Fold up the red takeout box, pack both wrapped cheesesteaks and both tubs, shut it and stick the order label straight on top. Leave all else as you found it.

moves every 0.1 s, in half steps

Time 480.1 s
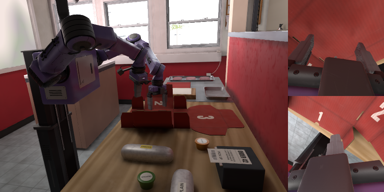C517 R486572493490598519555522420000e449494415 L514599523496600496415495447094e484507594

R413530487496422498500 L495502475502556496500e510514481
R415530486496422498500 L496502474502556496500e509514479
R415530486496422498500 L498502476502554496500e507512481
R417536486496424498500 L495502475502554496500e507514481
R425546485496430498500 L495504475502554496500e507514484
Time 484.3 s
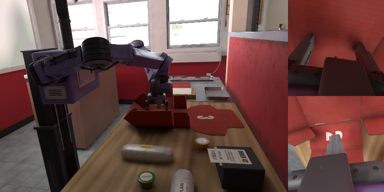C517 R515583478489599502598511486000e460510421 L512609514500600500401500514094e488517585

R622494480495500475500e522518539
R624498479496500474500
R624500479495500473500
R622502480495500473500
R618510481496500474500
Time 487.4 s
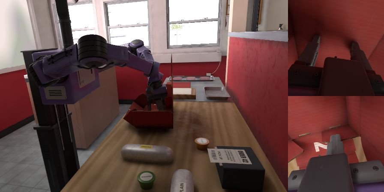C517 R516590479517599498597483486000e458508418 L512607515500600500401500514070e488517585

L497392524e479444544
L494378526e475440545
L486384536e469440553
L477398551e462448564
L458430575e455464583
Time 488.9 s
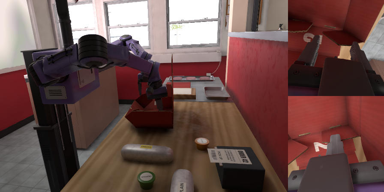C517 R516590479517598498597483486000e458508418 L501586548500600500401500514070e468507622

L562504489
L562512489e525510474
L559522489e526516472
L556530489e526518472
L550536491e523518475
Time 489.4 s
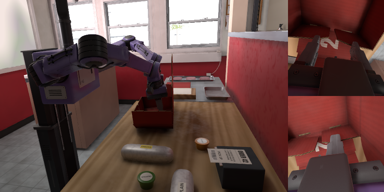C517 R516590479517598498597483486000e458508418 L514589545499600500401499514070e474509615

L532530494
hold
hold
L504516502
hold
R502498499503504500540 L504516502500500500493
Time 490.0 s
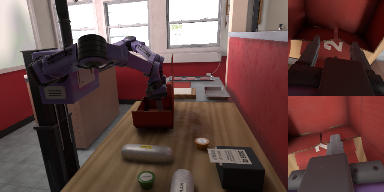C517 R516590479517598498597482486000e458508418 L517590545500600500401500514068e476510613

R487468490514524504540
R469434479526548506540
R458410472535564510530e432464432
R456408467537568510500
R465428459539570512500
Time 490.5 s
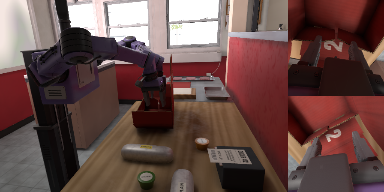C517 R509576474514598511586493450070e447502407 L517591545500600500401500514062e476510613

R477452448539570512500
R491484437540570513500
R500506426540570513500e427540436
R507520421539572512500e428550440
R508524420539572512500
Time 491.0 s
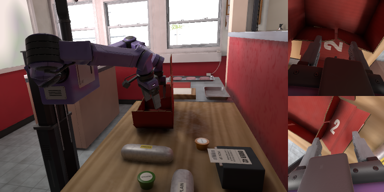C517 R506572459518593533545522413070e430507391 L517591545500600500401500514062e476510613

R508522420539570512500
R508524420537568510500
R509532427535564510500
R508542438529556507500
R507556465519536504500
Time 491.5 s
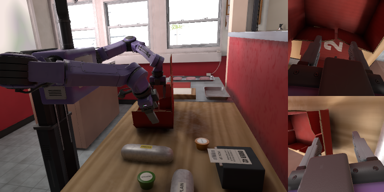C517 R507578442533583546494550414070e414517383 L517591545500600500401500514062e476510613

R505564488
R506550500
hold
hold
hold
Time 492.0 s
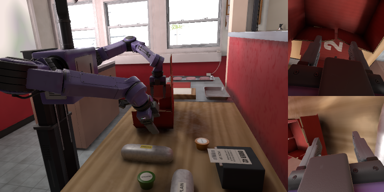C517 R507587440535581547488553416070e414519383 L517591545500600500401500514062e476510613

hold
hold
R506502500
R506504500
R506504500
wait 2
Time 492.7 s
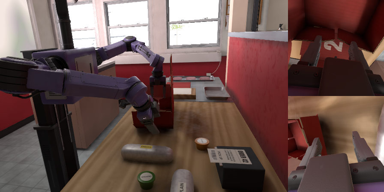C517 R508587440535581546488553416070e415519383 L517591545500600500401500514062e476510613

R509488532 L504510502500498500505
R513474562e529484509 L504508502
R517464585
R518468589501502502500 L503508503500500500500
R519476591
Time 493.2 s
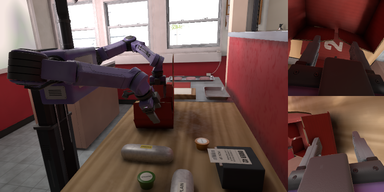C517 R510581455535581546487553416070e422515386 L517590545501600500401501514067e476510613

R518486589
R516498584
R514510575e555482534
R512520561
R510528549
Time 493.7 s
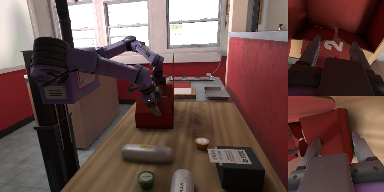C517 R513581473535581547487554417070e435508394 L517590545501600500401501514067e476510613

R509528542
R510528539
R508528538
R507530536496500501500
R506534526487498503500e538488539
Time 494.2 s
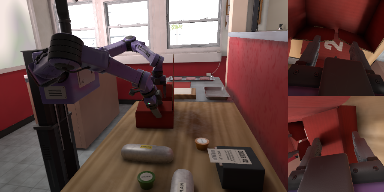C517 R514588482535582546487553416070e443507400 L517590545501600500401501514067e476510613

R504534515474498504500e540474550
R504534505464500507500e543466563
R503534500458500506500e544462573
R502538493457500508500e542468574
R500540487457500508500e540474579
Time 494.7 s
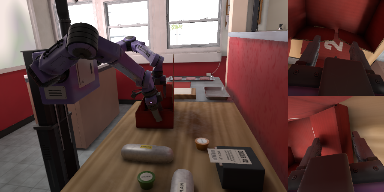C517 R514596482531593520485526405070e452500414 L517590545501600500401501514067e476510613

R500540482455500509500e538480578
R500538482455500506500e535488578
R500540482458500506500e532498572
R499538483465500506500
R500526487478500505500
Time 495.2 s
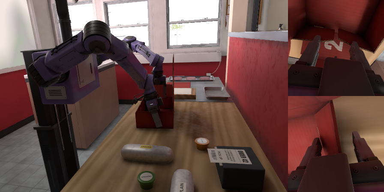C517 R514604478527596490485494401070e460498431 L517590545501600500401501514067e476510613

hold
hold
R502502499
hold
R502502499499500498460
R502502499500500500460
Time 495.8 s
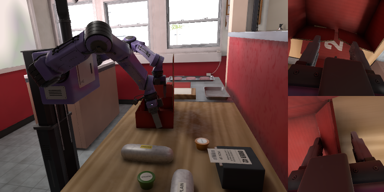C517 R514605478526596488485492401048e461498434 L517590545501600500401501514067e476510613

R502502499498500501460
R502502499498500501490
R501502504497500500490
R501502502497500500490
R500502503498500501490
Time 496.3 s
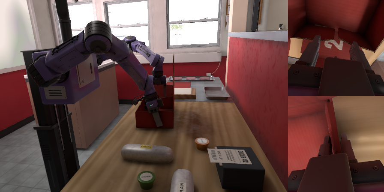C517 R514605477527596489485493401023e460498433 L517590545501600500401501514067e476510613

R501502502496500501490
R501502502496500501490
R501502504496500501490
hold
hold
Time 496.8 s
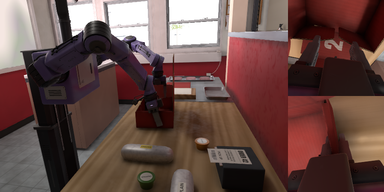C517 R514605477527596491484495401015e460498432 L517590545501600500401501514068e476510613

hold
hold
hold
hold
R503510503494500502507
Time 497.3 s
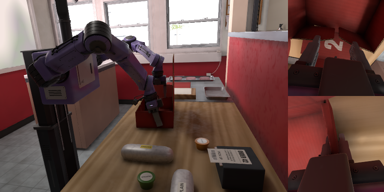C517 R514605477527596490484494401015e460498432 L517590545501600500401501514068e476510613

R503516503
R500522503494500502507
R500526503496500501507
R500534503
R501536502496500501507
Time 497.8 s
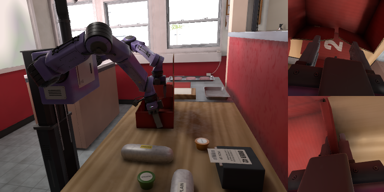C517 R514607478526596490484494401017e461499434 L517590545501600500401501514067e476510613

R501534502
hold
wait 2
R503532500
R503534500
R503536500
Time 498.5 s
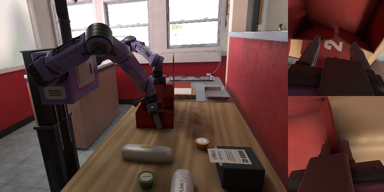C517 R514608478525596490484493401017e461500434 L517590545501600500401501514067e476510613

hold
hold
R504534502495498497492
Re510516512
hold
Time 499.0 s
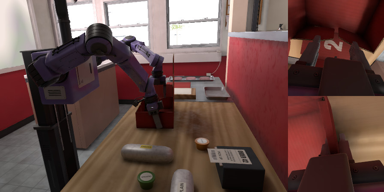C517 R513608478524596490484494401016e462500433 L517590545501600500401501514067e476510613

hold
hold
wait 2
R503536500495498497507
R503538500
hold
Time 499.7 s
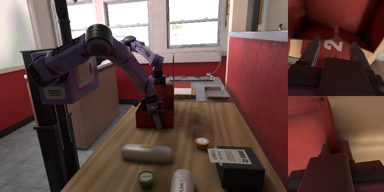C517 R513608478524597490484494401017e462501433 L517590545501600500401501514067e476510613

hold
hold
hold
R504526499493498495490
R504516499
R503504497490498495500
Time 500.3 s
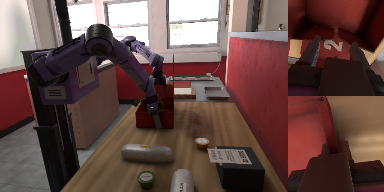C517 R513608478524597490484494402015e461501433 L517590545500600500401500514067e476510613

R503494497490498495492
R504492499490496495492
R504492499492496496492
R504498499493496495500
R505502496 L503508497
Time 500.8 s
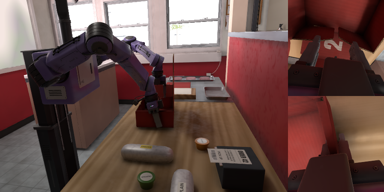C517 R513606478523597488484492402015e461499434 L517590545500600500401500514067e476510613

hold
R503502497 L503510500
hold
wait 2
R504508499493498495506
R503514497
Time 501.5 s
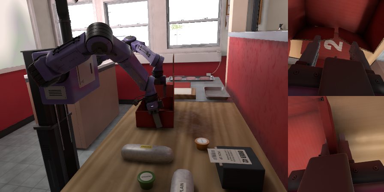C517 R513607477524596488484492402016e461499434 L517590545500600500401500514067e476510613

R504518499
R504520499493500495506
R504524499e509510513
R504528499
R504530499
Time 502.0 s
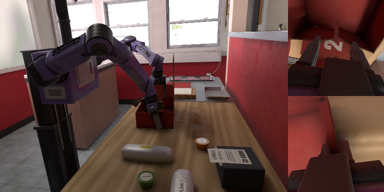C517 R513608477524596488485492402017e462500433 L517590545501600500401501514067e476510613

hold
hold
R504524499 L504468517488470508503
R503518500 L506426535478440514500
R503512500 L510394546469420516500e437486571
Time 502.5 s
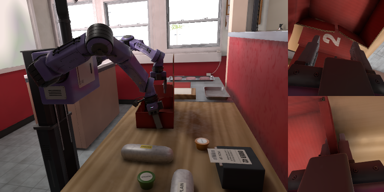C517 R513608477524596488485492402016e462500434 L517582549497600491400496491070e472508618

R503508500 L512398548467418517500e436498570
L518432558469418519500
L524470569467418520500
L530504579467416520500
L533518582467416517500
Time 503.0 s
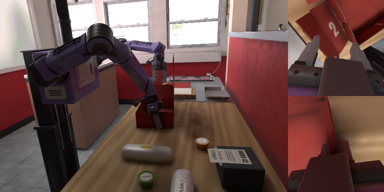C517 R514608477524596488485492401016e461500434 L522571564499593463429473435070e457512633

L534524584469416516500
L534524584469418516500
L534530581470422517500
L532540572473430515500
L522560544482454510500
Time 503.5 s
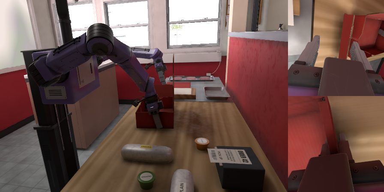C517 R514608477524596488485492401016e461500433 L529578582518582446483449416070e443524642

L511570517493478504500
L503554500
hold
L500506500500500500500
hold
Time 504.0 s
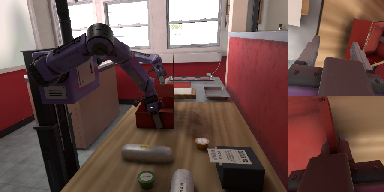C517 R514608477524596488485492401016e461500434 L529587583520582446487447416070e442526643

hold
L503500500
hold
L500492484
L495480454
L490470427
L487466414
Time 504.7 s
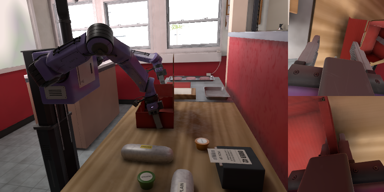C517 R514608477524596488485492401016e461500433 L529583576520582446488447416070e444524642

L486472409e527484488
L486482409e534482482
L487494414e537480479
L489504422e536476477
L490516435
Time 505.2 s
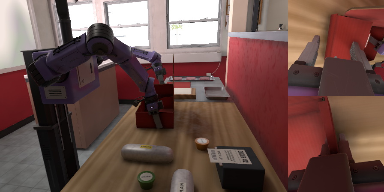C517 R514608477524596488485492402016e462500434 L526579556520582446488447416070e452519638

L492526447
L492528454
L494528458
L495526463
L495528463
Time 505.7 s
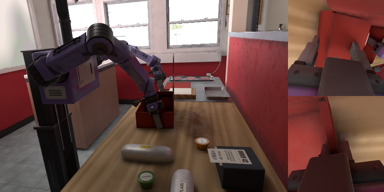C517 R514608477525596488485492402016e461500434 L524585544520582446488447416070e459516633

L495532470507500499500
L497536481520500496500
L501534492532500494500
L503534497539500493500
L504536505543500492500e540456439
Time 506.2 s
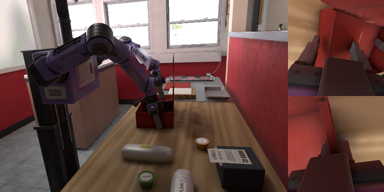C517 R514608477525596488485492402017e461500434 L523592540522589460487462409070e467509624

L505538512545500494500e539462435
L504540517545500494500
L506538519545500494500
L507538520542500494500
L508538522536500493500
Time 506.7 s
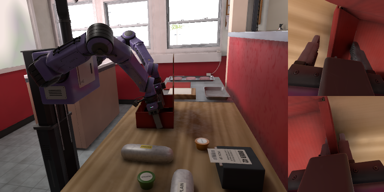C517 R514608477525596488485492402017e461500434 L524601543526596493486496401070e476501608

L506532519527500495500
L503520513
hold
L501504504
hold
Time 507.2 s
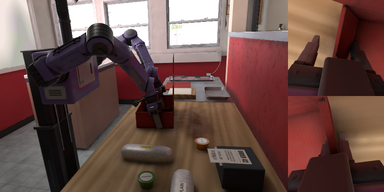C517 R514608477525596488485492402017e461500434 L524605546529596504486508401070e478500602

hold
hold
L501502502502500499460
L501502502500500500460
L501502502501500502460e501506504
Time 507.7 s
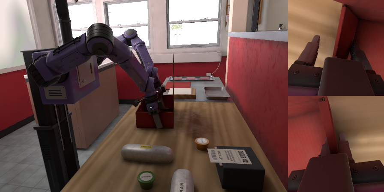C517 R514608477525596488485492402016e461500434 L524605546529596504486509401070e478500601

hold
hold
L501502502500500500500
L503502503500500500460
R501508492 L505498506502500499474
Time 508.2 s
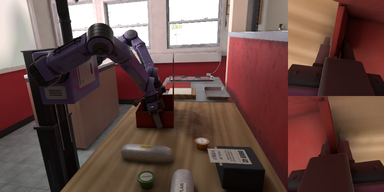C517 R514608478525596488485492401017e462500434 L524605546528596504486508401023e479501602

hold
hold
hold
hold
hold
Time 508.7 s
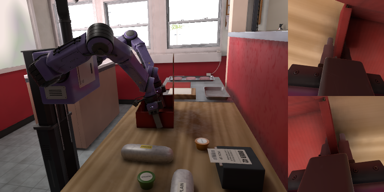C517 R514608478525596489485492401017e461500434 L525605546528596502485507401015e478501604

hold
hold
L500508500507500499506
L500514500509500498500
L500518500
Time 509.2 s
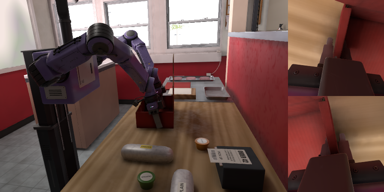C517 R514608478524596488485491402017e462500434 L525606546529596503485508401016e479501603

L500518500507500499506
L499524498
L499530498
L499534498
L499536498
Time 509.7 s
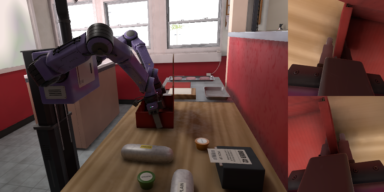C517 R514608478524596488484491402017e462500434 L524607546528596504486508401017e479502602

L502536499
L502534499
hold
hold
hold
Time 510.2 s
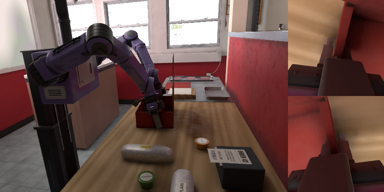C517 R513608478524596488484491402017e462500434 L524608546527596505486509401017e480502601

R505498496496498498540 L502518499503500497533
R505480496496498498540 L502502499
R505444496497500497540 L503464497e488480508
R503410497497500497525 L504422499e474462519
R498386494 L501388502e462450527
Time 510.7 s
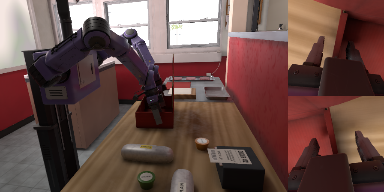C517 R514596477525596486485490402082e458494433 L525599546528596506486510402050e477499602

R489388483 L492382512502500499500e454450536
R476428444503502503500 L478394539500500506500
R468476404505504509500e446494412 L466410568499500514500
R463512379509506513500e446518396 L453426593497500521500
R462522375509506516500e445530398 L443436606497498524500
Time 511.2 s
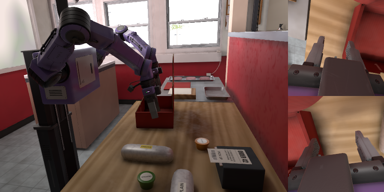C517 R508586459520597489483493402082e446488417 L518577560520598504485507401050e463492618

R462524375510506518500e441534406 L440442614497498524500
R461524376510506518500e439538415 L436444617495498525500e408568602
R463524376510508518500e437540425 L437444614495500525500e417610594
R463524376510508518500e437542432 L440448606497500524500e433632575
R465524378510508518500e440544441 L460466573499500517500e461596541
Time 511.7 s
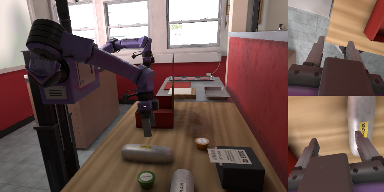C517 R500591430506600497479498402082e432498397 L503563585503600499485500401050e441512641

R467522384509506516500 L481484537e485538513
R475518419506504510500 Le500504500
R489508459 L500500500
hold
hold
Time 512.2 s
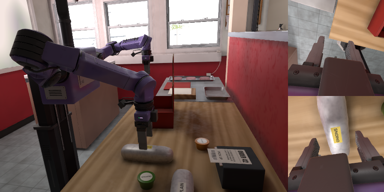C517 R496593417500600501476501403082e424503390 L502562587500600500485500401050e439517643

hold
hold
R500502497
R499502498
R497500497 L499500498
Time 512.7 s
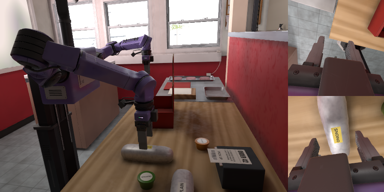C517 R496593417500600501476501403082e425503390 L502562587500600500485500401050e439517643

hold
R499500498
hold
hold
hold
R499522498
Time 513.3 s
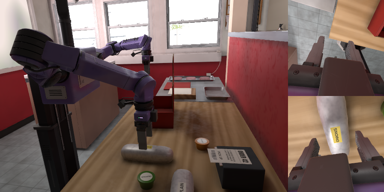C517 R496593417500600500476500403082e424503390 L502562587500600500485500401050e440517643

R499544498
R499558496
R500556497
R500550497
R500540500
